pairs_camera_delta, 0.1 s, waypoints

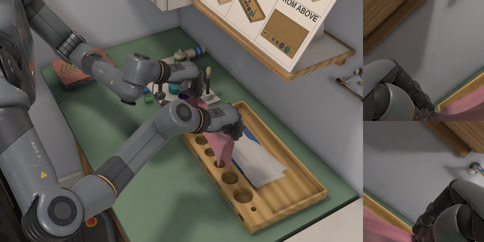R 129 26 1119, 35 54 77, 81 -58 4, 0, tips 16 44 122, 24 50 125, 6 48 124, -13 47 121. L 46 -86 1237, 35 53 77, -81 58 -3, 0, tips 17 -39 123, 24 -50 125, 6 -49 123, -13 -47 121. Camera 991, -1 -72 -69

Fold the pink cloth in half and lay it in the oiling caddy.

R: position x=+13 y=+2 z=-1 rotation rx=-0.9 ry=-1.7 rz=+1.6 grip=+1 thumb thumb_x=+6 thumb_y=+32 thumb_z=-19 index index_x=-2 index_y=-23 index_z=-12 middle middle_x=+0 middle_y=-9 middle_z=-5 ring ring_x=+0 ring_y=+0 ring_z=+0 | L: position x=+14 y=+2 z=-1 rotation rx=-1.4 ry=-1.4 rz=+1.4 thumb thumb_x=+6 thumb_y=-36 thumb_z=-20 index index_x=-2 index_y=+21 index_z=-10 middle middle_x=+0 middle_y=+8 middle_z=-4 ring ring_x=+0 ring_y=+0 ring_z=+0
